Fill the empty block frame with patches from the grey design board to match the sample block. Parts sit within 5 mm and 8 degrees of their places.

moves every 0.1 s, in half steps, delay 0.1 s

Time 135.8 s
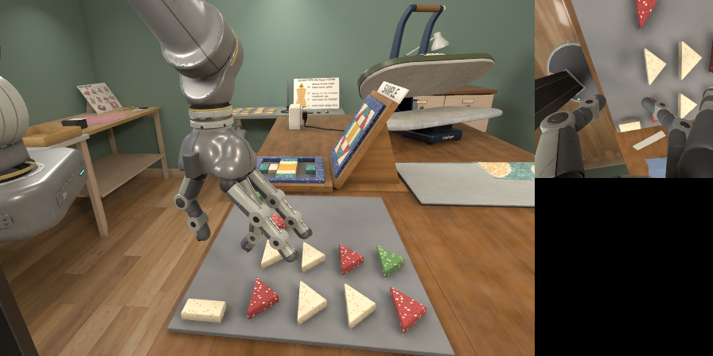C521 R476562353500600500593500464061t500457676i530625657m500541678r470624657e411420366

R484518411500472500500
R486516426498476499500
R488514444498482499500
R492510464497488501500
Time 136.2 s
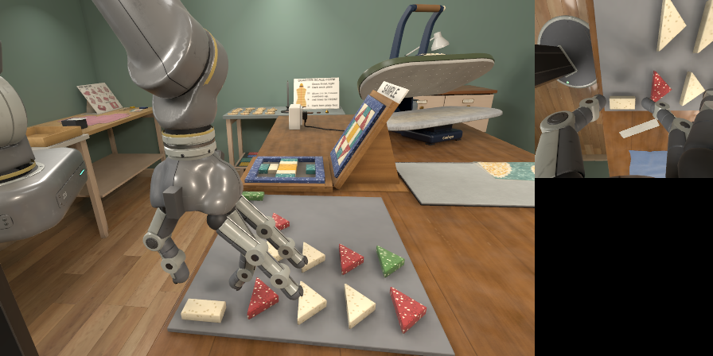C521 R473566336500600501598500483061t500457676i530625657m500541678r470624657e413422360

R496506480
R498502493498498499500
R501500498
R502500501500500500500
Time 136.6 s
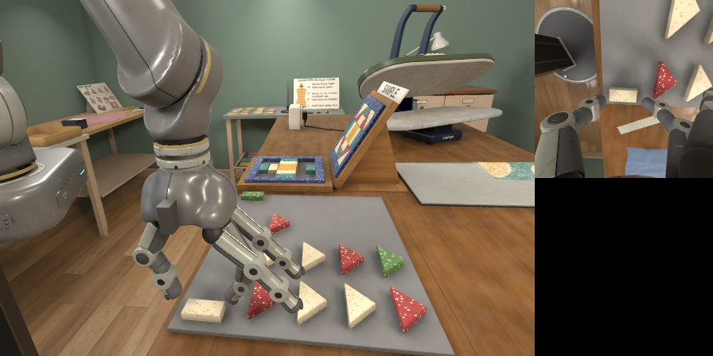C521 R472567334500600500599500485061t500457676i530625657m500541678r470624657e414422359

hold
R500500500
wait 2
R498508499
R496516499
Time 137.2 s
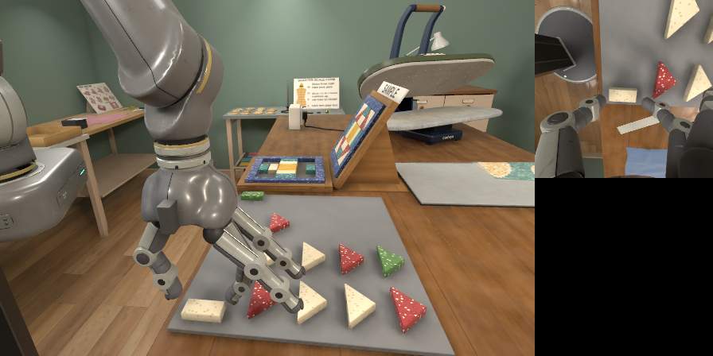C521 R473567333500600500599500485061t500457676i530625657m500541678r470624657e415422358

R498520499
R498522499500502500500
R499520502
R499514502
